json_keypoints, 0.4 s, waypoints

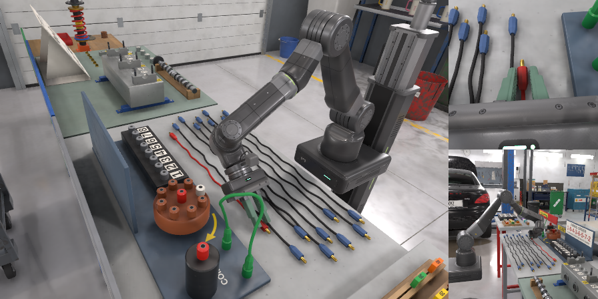R 634 204 22, -4 76 -64, 100 6 0, 19. Base. Camera 1021 575 590, -47 -68 -57, -84 53 6
{"arm": {"points": [639.1, 112.4, 99.1, 614.2, 202.9, 21.8, 653.5, 205.1, 21.7]}, "base": [0.0, 0.0, 0.000]}

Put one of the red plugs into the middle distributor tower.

{"arm": {"points": [641.9, 112.2, 94.3, 617.2, 202.8, 17.1, 656.5, 205.0, 17.1]}, "base": [0.0, 0.2, 0.000]}
